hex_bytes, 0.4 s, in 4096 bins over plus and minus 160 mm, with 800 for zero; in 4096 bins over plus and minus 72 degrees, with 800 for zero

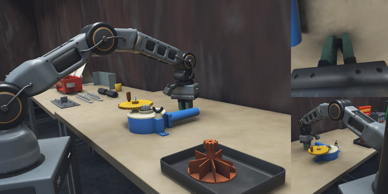R 133 264 990, 0 100 0, -83 0 56, 15. Base. Camera 279, -2 20 98, 100 8 0

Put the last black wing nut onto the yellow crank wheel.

8F08B94D88037FE8AEFFF800800800
